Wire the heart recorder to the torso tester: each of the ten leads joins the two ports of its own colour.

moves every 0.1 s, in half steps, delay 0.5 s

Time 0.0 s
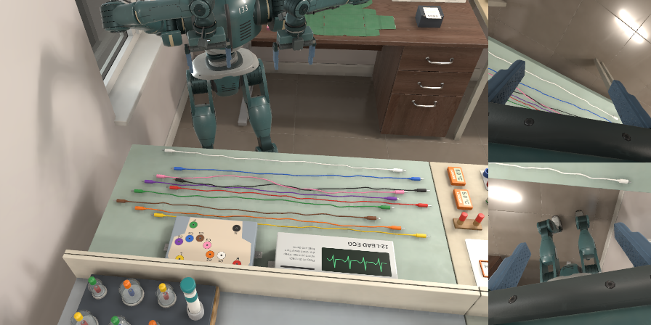C548 R466700537501600500402501480110e395663555 L534716560500600500598500520110e592673606

hold
B502501499
B506505496
B512510492
B519516487
B525521483
B531525480
B535528477
B539531474
B543534471
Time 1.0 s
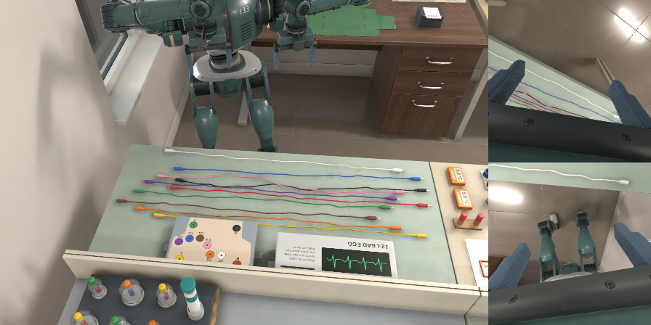C548 R467700535501600500402501482110e396663554 L535716557500600500598500519110e594673602

B546536470
B547537469
B547537469
B546536469
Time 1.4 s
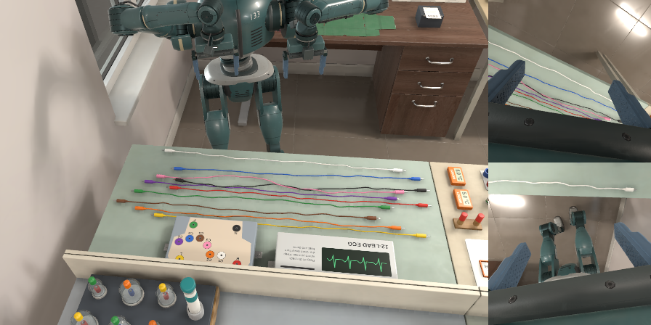C548 R473700526501600500401501487110e403663549 L543716544500600500599500513110e603673586

B545536470
B543534472
B540532474
B536528476
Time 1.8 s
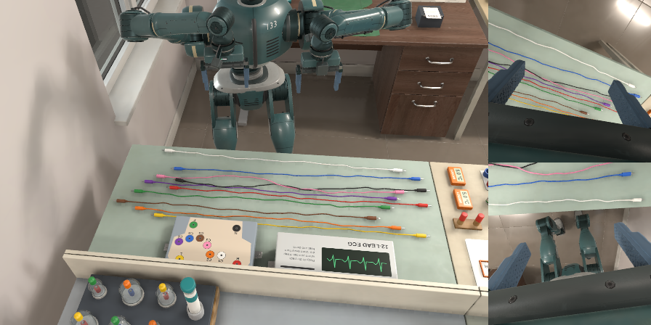C548 R481700510501600500400501496110e413663539 L552716522500600500600500505110e616673559

B532525479
B527521482
B521517486
B514512490
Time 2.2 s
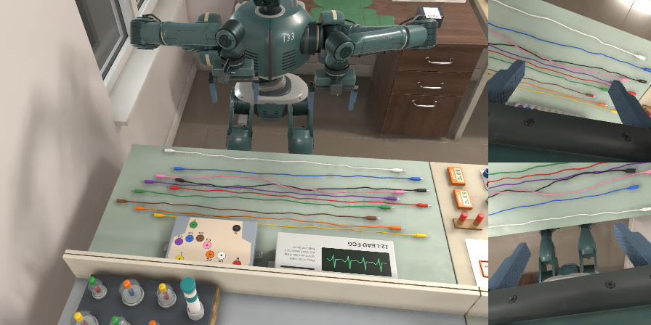C548 R488700494501600500400501504110e423663529 L560716499500600500600500496110e627673530

B508507495
hold
hold
hold
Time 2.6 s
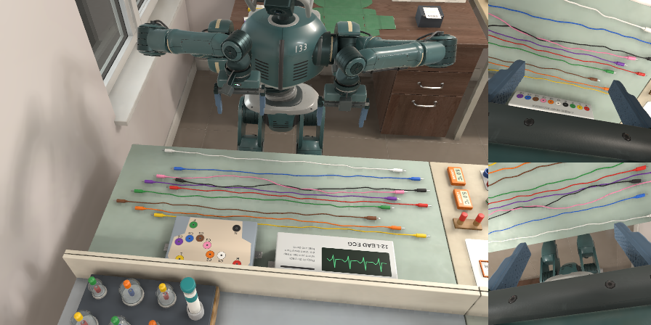C548 R492700481501600500401501511110e429663520 L564716482500600500599500490110e632673509

R500496500 L500496500
R500486500e500484500 L500486500e500484500
R500468500e500466500 L500468500e500466500
R500452500e500454500 L500452500e500454500
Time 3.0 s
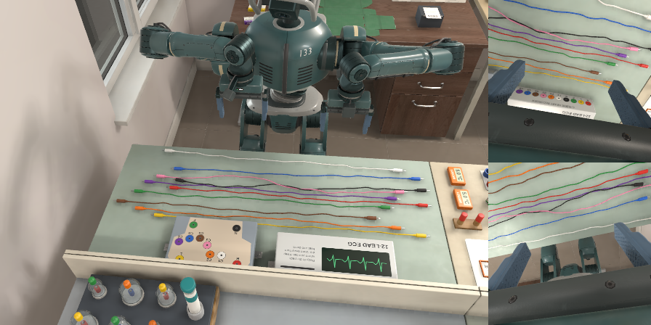C548 R493700478501600500401501513110e431663518 L565716477500600500599500488110e634673503

R500444500e503452500 L500444500e499452501
R500450500e503456500 L500450500e499456499
R500456500e500458500 L500456500e500458500
R500460500e500458500 L500460500e500458500
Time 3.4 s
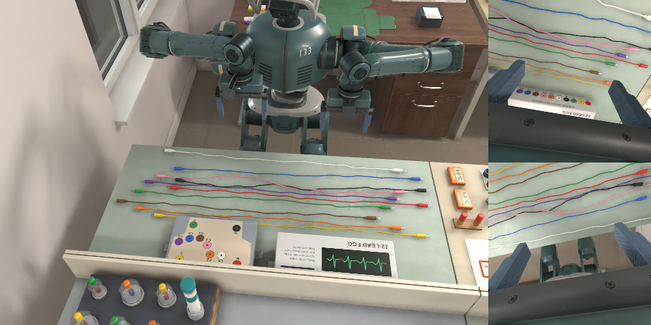C548 R493698478501600500401501512110e431660518 L565714478500600500599500488110e634670503

R500464500e499460499 L500464500e500460500
R500478500e496468499 L500478500e501470499
hold
hold
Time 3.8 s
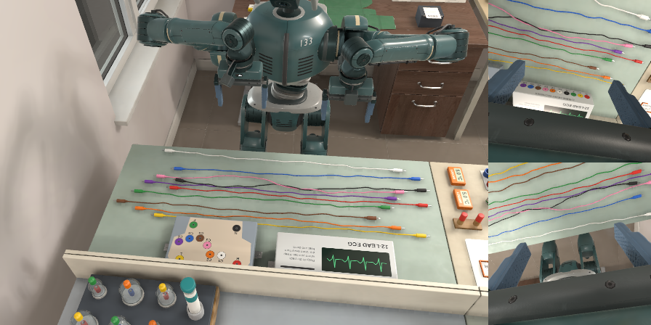C548 R493688478501600500401501513110e431652518 L565704477500600499599500488110e634663503

hold
hold
hold
R519506503504504490500 L482504508506496508500
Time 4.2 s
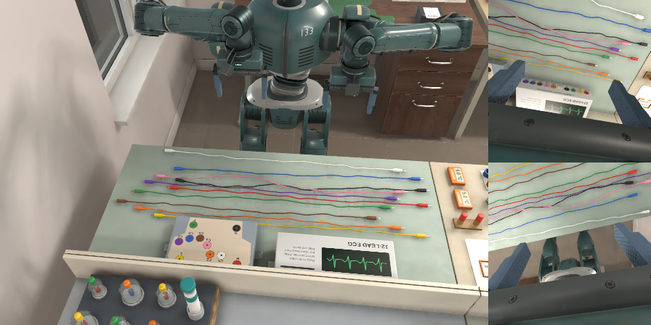C548 R493681478501600500401501512110e431644518 L565697478500600500599500488110e634655503

R541516508508510480500 L460512517512490519500
R568524511515520465500 L433516528521482530500
R591526516522528452500 L414516535529474540500e495522485
R608522515530540443500 L394508539540462548500e494526483
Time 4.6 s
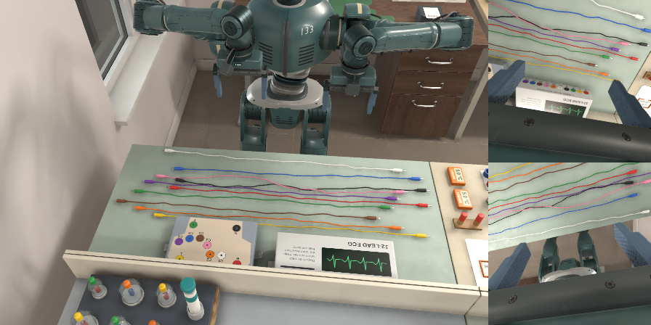C548 R493681478501600500401501513110e431644518 L565697477500600500599500488110e634654503

R617512512537550439500 L383498539548454552500e496532483
R612500502541556440500 L387486529552448550500e496534483
R602490493544560443500 L392476518554444547500e499532486
R603486485546558447500 L391470503556444540500
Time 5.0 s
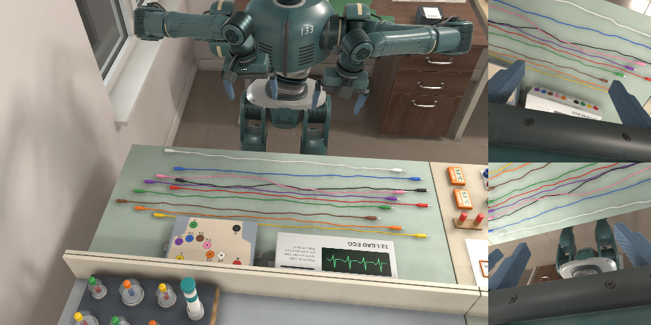C548 R503685480519598506404517523110e431647516 L555699482484598510599516498110e634657501

R587480473546558450500e499530489 L406472487558444534500
R575478460547558454500e505522488 L414484476562446527500
R547488443549562461500e498516496 L432482456561444526500
R527498432551564462500e494510500 L446482440559440524500
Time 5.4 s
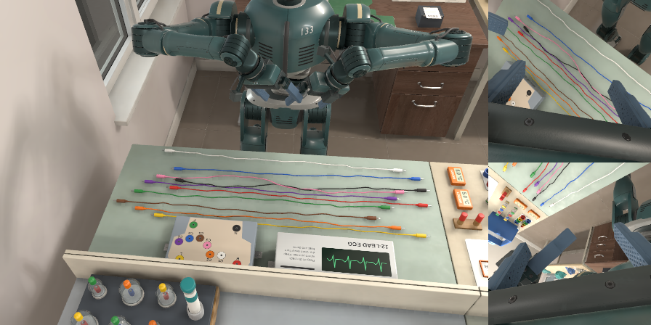C548 R526687479565575514439541568107e428659511 L530697489440575528577544547110e634664498

R527508432555568464500 L452484419559434524500
R529516421555580461500 L451498420558434523500
R500500500500500500500e500500500 L500500500500500500500
R505494524484478512500 L493506540481520491500
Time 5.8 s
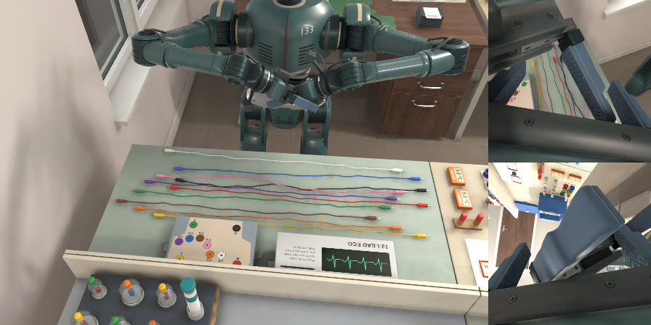C548 R537683471587550501483528594110e427663510 L516692486416550524543533584107e633668496

hold
hold
hold
R483500498 L515500498
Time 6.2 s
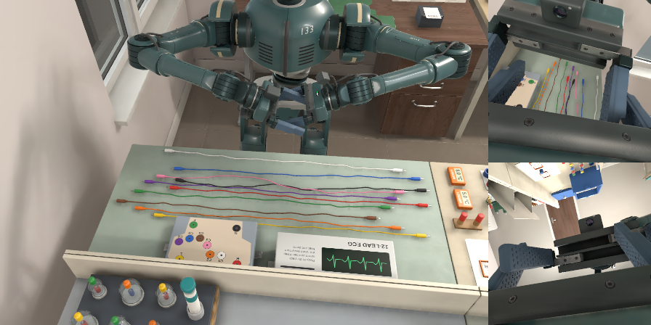C548 R534686459593534484519495598110e423667512 L516688469405530504504499600110e636672498

R463500502 L537500498
R434500507 L565500494
R415498507503504497500 L583498489503498503500e553518551
R409490493516518482500 L584490474519484512500
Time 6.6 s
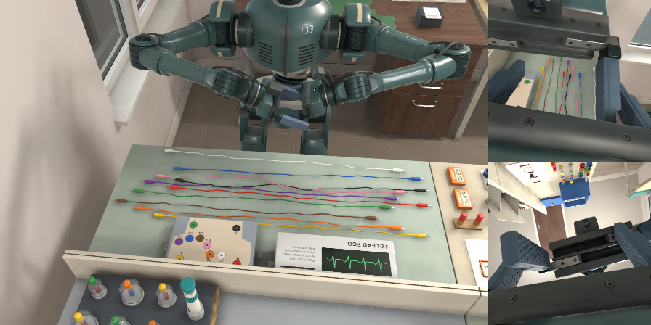C548 R534685463591540493505504600110e424667511 L515689475407535510514509599110e635672497

R417486473533536467500 L573484456538470521500
R435488449545550457500 L552486437552456526500
R457498431550558457500 L532496424558448529500
R472516418553562459500 L513512414561442526500
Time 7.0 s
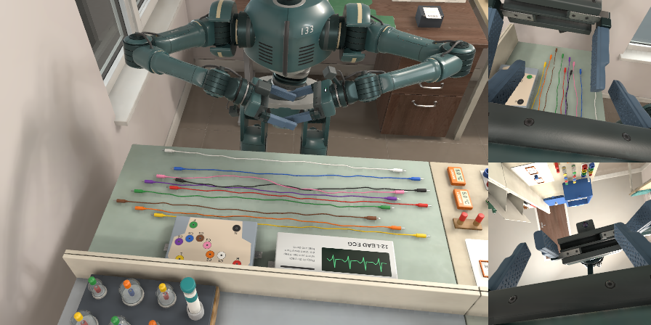C548 R525685464591539491508505600110e419668516 L524689474407535509513509599110e640674501

R479532413552564464500 L500526414560440523500
R478552415552568469500 L495542414559438519500
R470566421551570474500 L499558418557438514500
R460584431551572479500e540428471 L509574425554436509500
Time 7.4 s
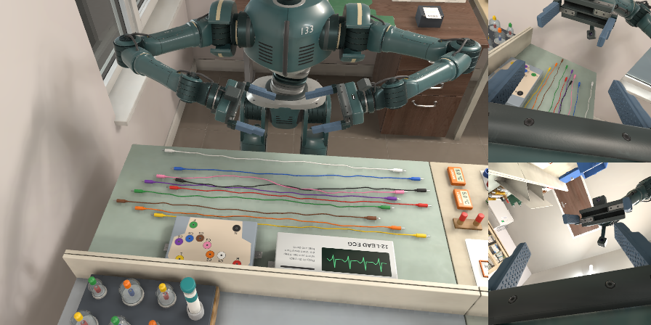C548 R509682457594521473532476592110e408676527 L537687464402520494490481598110e650679512

R449602443552574485500 L520588431554432503500e449424461
R437616462552576491500 L531600442552430499500e443434459
R427622482552578496500e548468462 L542610457551428495500e444458457
R421622506550576502500e530506468 L556614478548428489500e456494460
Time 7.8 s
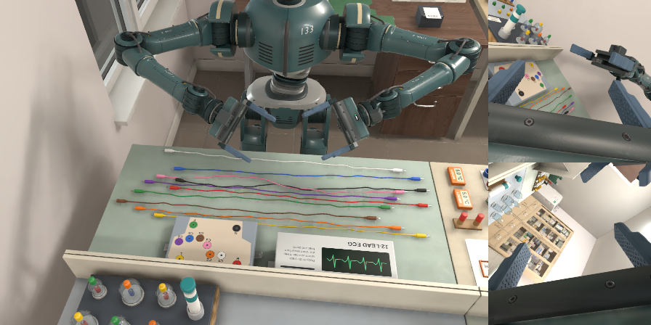C548 R503692438574517435557432546110e410670525 L537695444412517456457436563110e647675509

R418622531549572509500e513542471 L565620497549428485500e467528462
R415616552547570513500e507544477 L579618518547428481500e476542467
R412600569545566516500 L589606536544430475500e475538471
R409574588542564519500e511512488 L603578556541430470500e481514480
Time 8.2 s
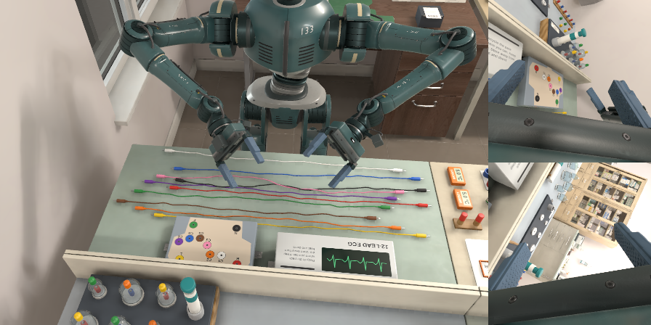C548 R493712429540537416559420494110e417661520 L542712432436535432441421515110e640665503

R404550602542562522500e497514497 L612546570540432466500e481492488
R403534612541558526500e494510503 L617528583537436463500e485486492
R405524616540554531500 L616522590534440460500e496504496
R412518620538548532500 L615520594531446458500e504518498
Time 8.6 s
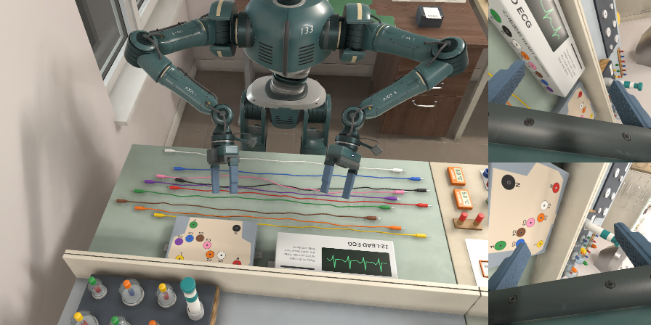C548 R476737437495566425545435439110e421666514 L556736433480565427439433458110e633668496

R418514623538546535500 L612518597528450455500
R430512612534540534500 L596514591524456456500
R444510600531534531500 L577510579521464459500
R461506575524524524500 L556508560516474468500e485506489
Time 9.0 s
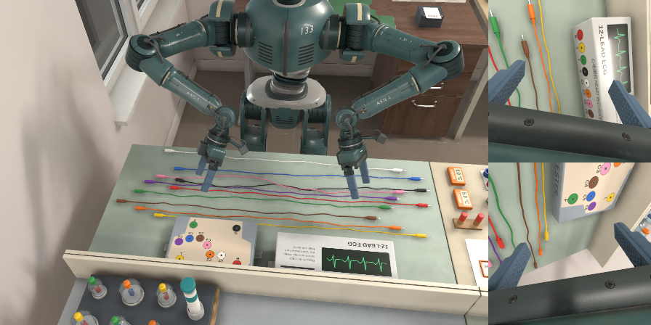C548 R456747458457580458521463409110e421669513 L580746448529581449456464418110e629669493

R474504552516516518500 L540504542510482477500e483498489
R487502526509508511500 L521500522505490488500e487498494
R495500509504504504500 Le496502499
hold
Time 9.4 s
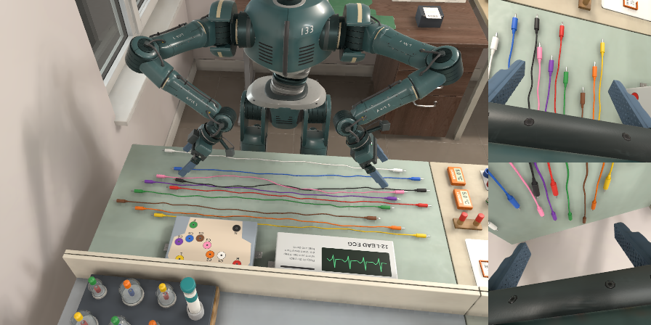C548 R441750483431573495497490401110e421670513 L601750467565573480480491403110e630673493

L499500499500500500500
R500502497499500499460 L501500499500500500460
R498512496499502499460 L516506501500500500460
R497524494500504500460 L534514501500498500460
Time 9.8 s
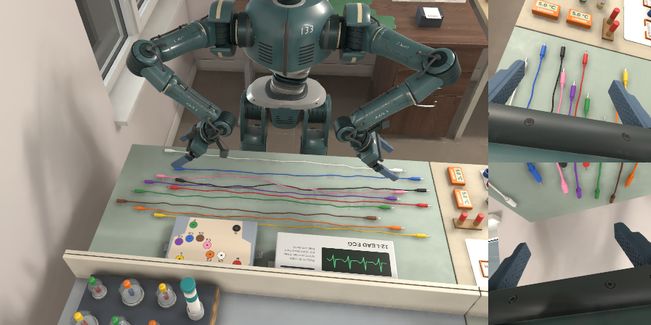C548 R436751492424564510487500401110e421673512 L608751474576564492490500400110e627673491

R498538493500506500460e513520485 L557528500500498500460
R498552493500508500460e516530482 L574544500500498500460
R498568490500510500460e518542481 L585562499500496500460e559546543
R497576492500510500463e520548481 L588574502500496500460e562570548
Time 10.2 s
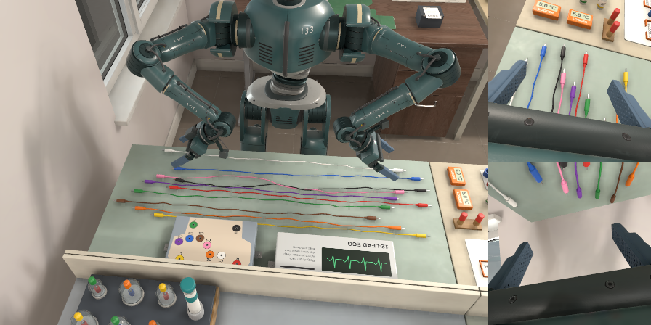C548 R436751492424565510486500401099e421673512 L608751474576564492490500400102e627673491

R498572493500508500500e512528487 L579580502500496500500e547572546
R500560494499506499500e516540488 L559574500500496500500e527564533
R500548497499506499500 L534560501
R500534500500504500500 L517544502
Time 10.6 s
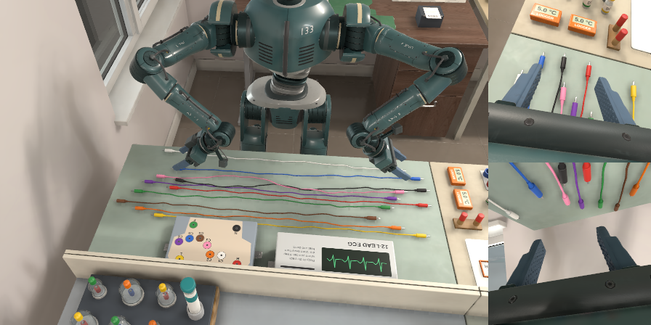C548 R435760491425565515481500402063e423677510 L621758474576564494492500400066e634676495

R500516500 L506524500
hold
R500500500
L499500501
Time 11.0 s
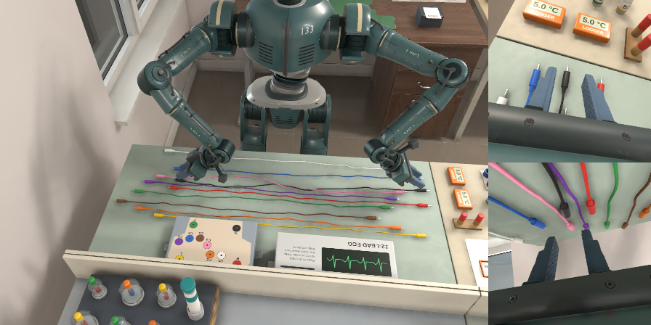C548 R435774489426565519475500403031e428686506 L635773474577564497496500400031e644689504

R497502500500500500487 L500502500500500500487
R492510500500502500500e490512508 L506510500
R485520502e485526513 L511518499500502500500
R489526503e492528509 L508526500e500522506
R496526502 L503528500e499526504
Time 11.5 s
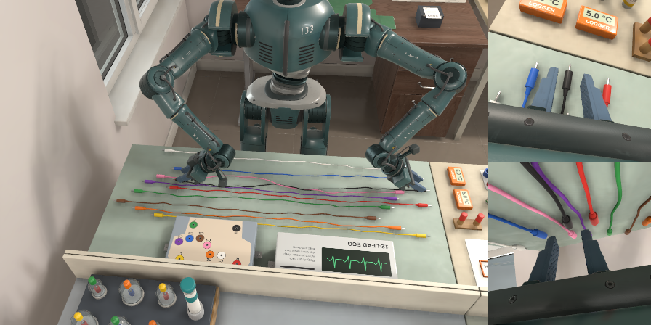C548 R435777489426565520474500403031e429690505 L637778474577564497495500400031e643693504

R500520500 L500522500
R501512499 L500512497
R500510500
hold
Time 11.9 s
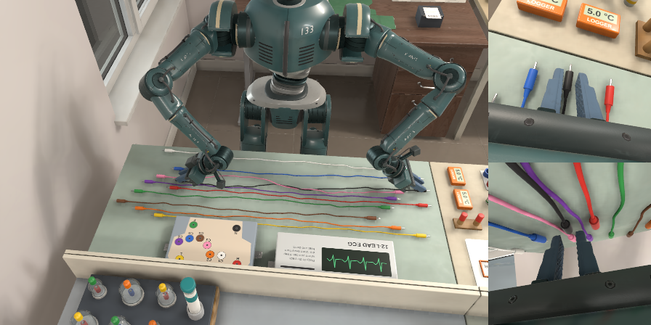C548 R433780490427565521473500404018e427692507 L638780474577564496495500400018e643694504

hold
R501510499499500499482 L499504499501500501483
hold
hold
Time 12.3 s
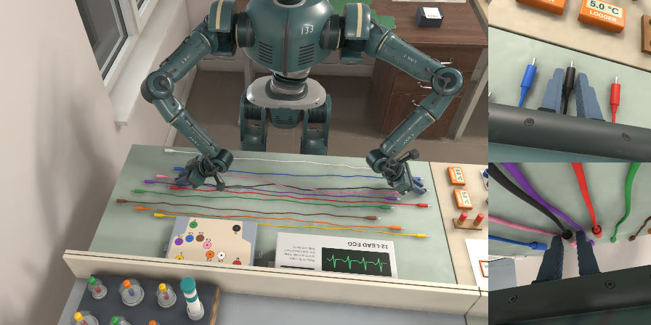C548 R433783490426564521473500404018e428695507 L638784474577564496495500400017e643697505

R499510499500500497500
hold
hold
hold
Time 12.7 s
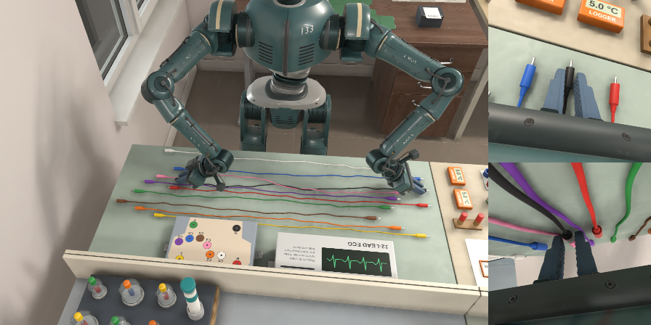C548 R433783490426564521473500404012e428696507 L638784474577564496495500400011e643697504

R503492497 L492490500
R510472495 L482476499501502501500
R522442488497502494500 L463458488500512500500
R536422479492504490500 L444452478500526500500
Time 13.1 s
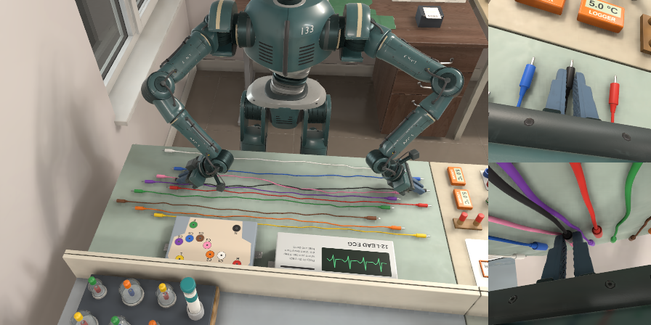C548 R433783490426563521473500404010e428696507 L638784474577564496495500400011e643697504

R552416461482510475500 L426458465500544500500
R565420443473518462500 L417468457500554500500
R572434433467522453500e478456518 L411478452500558500500
R572452430464522451500e481468518 L411484449500560500500
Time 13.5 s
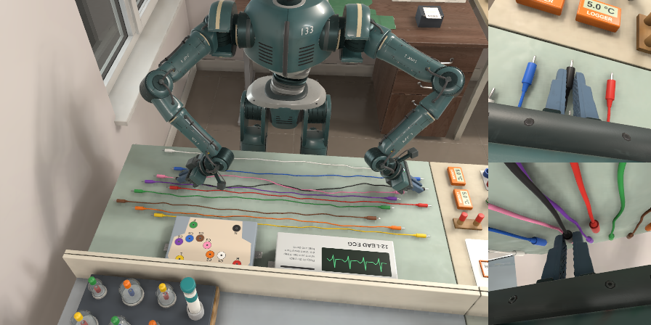C548 R434779489426565521473500404010e427694507 L635780474576564495493500400010e643696505

R569468428462520449500 L414492449500560500500
R569476425464520448500 L414496449500562500500
R567484426464522448500 L413500447500560500500e488510492
R566492425464522448500 L414504446500560500500e490518496
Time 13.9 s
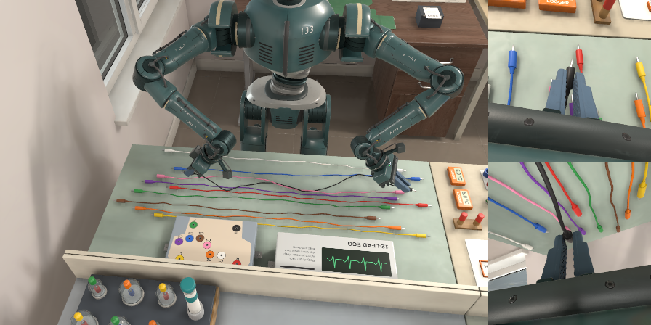C548 R446762480443581515463492407010e423684509 L620772466571564471462500408011e640694501

R565500426462522449500 L415508444500560500500e490508493
R563506425462522449500 L415510442500562500500e490498491
R562512426464520448500 L419512440500560500500e497504497
R556520430464520448500 L422514440500560500500e494508497
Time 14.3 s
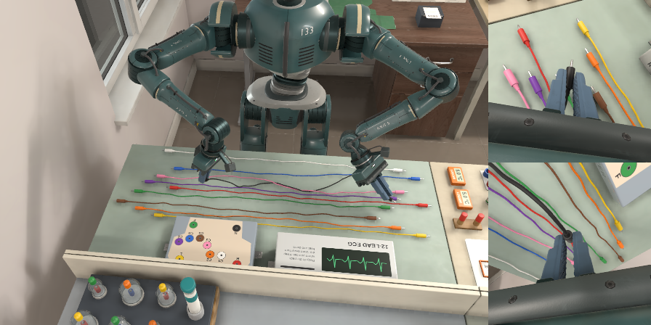C548 R460755464477597498446485417010e419680513 L602770456552564444426500432011e635692496

R550528437467520453500 L434516439500554500500e491504495
R540534450473516462500 L448516441501546501500
R530536465479510473500 L467516451501532501500
R519534479487506485500 L483512463501518501500
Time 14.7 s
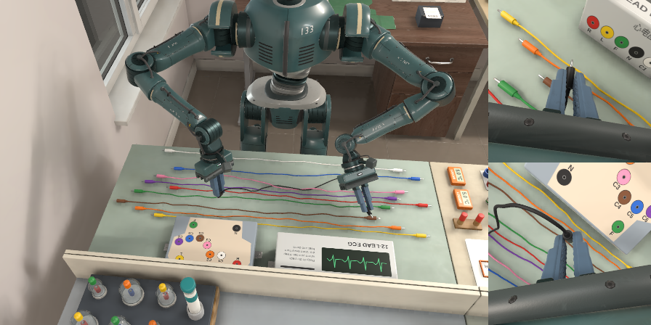C548 R473755449511596473428488431010e416685516 L584772444524564427405500470011e632694494

R509524490494504492500 L495508479
L500502492
R500502500500500500500
hold
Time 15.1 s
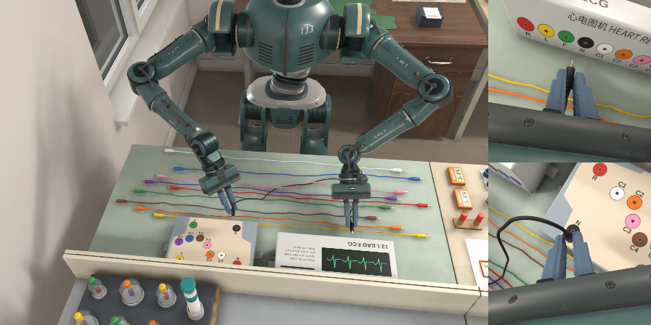C548 R483760436533580451418498443010e416694517 L571775432496564424400500506011e630695493

R499502501 L499500499
R496512499 L494500492497500500500
R493522496 L491498483497502500500
R496520496499500499500 L492498485
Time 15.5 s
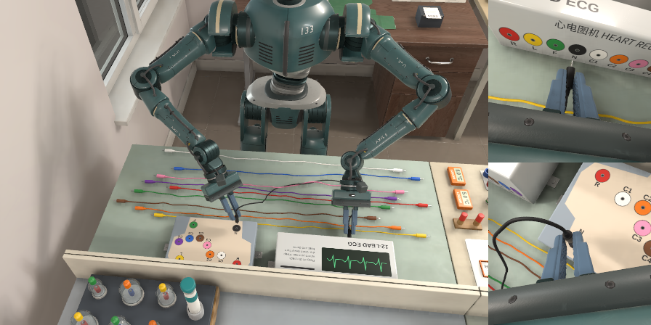C548 R484764434536576446417500445010e417699517 L569776428492565424401500511011e629695492

R499514499 L497498489
R500510500 L498500490
R500510500 L499500489
R500514500 L499500486
R500514500501500501500 L498498487
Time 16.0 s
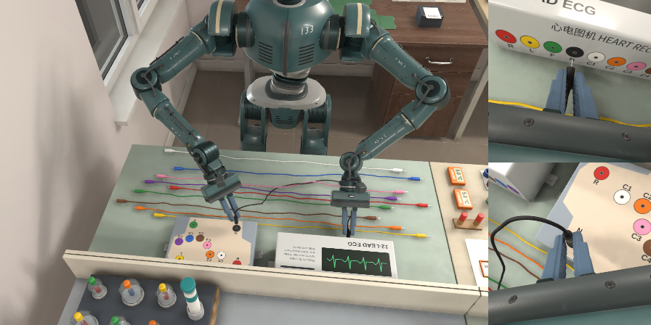C548 R484766434536576446417500445010e417700517 L568776427492564423401500511011e628695491

R500514500 L498498487
R500514500
L500498492
hold
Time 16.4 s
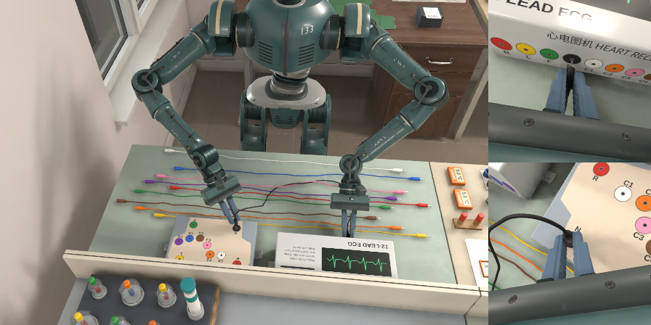C548 R483768434536576446417500445010e417702517 L568776424491564424401500511011e626695490

hold
R499516501503500503500 L498498487497500500500
R499526501 L498496479494500500500
R499536501506500503500 L496496472
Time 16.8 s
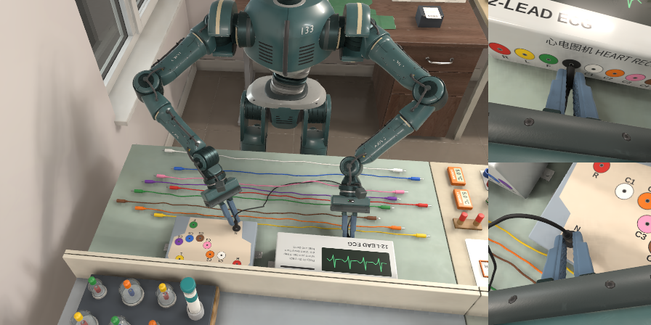C548 R483770434536576446417500445010e418703517 L567776423491564424401500511011e626695490

R499542501507500504500 L496494466494500500500
R499538504509500505500 L496494472494500500500
hold
R499530504509500502500 L498496479494500500500
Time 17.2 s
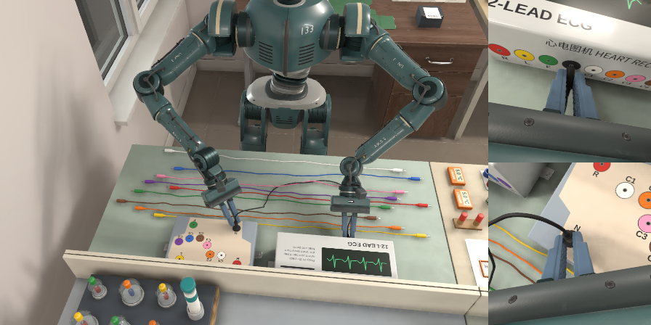C548 R484771434536576446417499444010e418703517 L567776422491564424401500511011e625695490

R499520504504500501500 L498496485497500500500
R499510504503500500500 L498498490
R500502503503500500510 L498498496500500500510
R499500501503500500508 L500498497500500500508
